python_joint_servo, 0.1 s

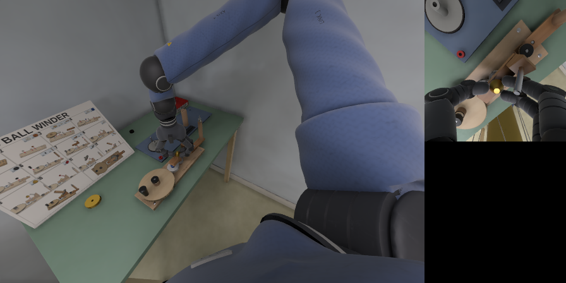R joints 122 28 -119 129 -63 14 -66, 573 -87 79, -1 0 -100, -29 -96 0, 21, tips 0 -23 158, 15 21 160, -15 21 160. Torso joints 588. Base. Camera 129 -41 577, 63 -32 -70, -45 -89 0
arm.servo_j([2.125, 0.496, -2.076, 2.259, -1.098, 0.239, -1.153])
arm.gripper.move(0.021)
arm.move_thumb(0.000, -0.023, 0.158)
arm.move_index(0.015, 0.021, 0.160)
arm.move_middle(-0.015, 0.021, 0.160)
torso.move(0.588)
base.move(0.000, 0.000, 0.000)

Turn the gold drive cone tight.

arm.servo_j([2.124, 0.497, -2.076, 2.257, -1.097, 0.243, -1.163])
arm.move_thumb(0.000, -0.022, 0.159)
arm.move_middle(-0.015, 0.020, 0.160)
